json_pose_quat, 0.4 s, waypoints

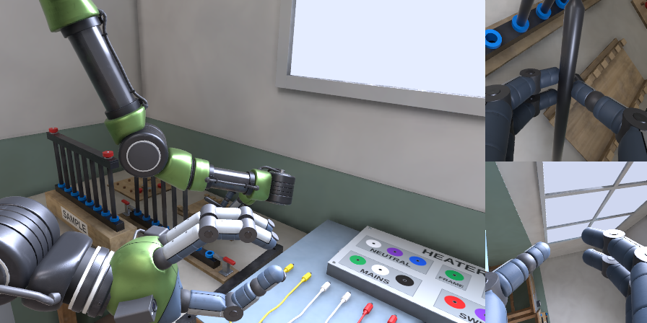R 405 -221 422, 97 0 25, -25 0 97, 30, tips 0 -24 146, 12 23 147, -12 23 147. L 390 443 132, -62 36 -70, 6 91 41, 7, tips 0 12 144, 12 -13 146, -12 -13 146. Base. Camera 357 -504 619, 8 94 -34, 100 -8 3
{"right": {"position": [0.405, -0.221, 0.422], "rotation": [0.561, 0.433, 0.431, 0.559], "gripper": 0.030, "thumb": [0.000, -0.024, 0.146], "index": [0.012, 0.023, 0.147], "middle": [-0.012, 0.023, 0.147]}, "left": {"position": [0.390, 0.443, 0.132], "rotation": [0.326, 0.041, -0.921, -0.209], "gripper": 0.007, "thumb": [0.000, 0.012, 0.144], "index": [0.012, -0.013, 0.146], "middle": [-0.012, -0.013, 0.146]}, "base": [0.000, 0.000, 0.000]}

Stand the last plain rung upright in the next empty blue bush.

{"left": {"position": [0.365, 0.408, 0.160], "rotation": [0.450, -0.125, -0.836, -0.287], "gripper": 0.000, "thumb": [0.000, -0.009, 0.133], "index": [0.012, 0.007, 0.137], "middle": [-0.012, 0.006, 0.138]}}
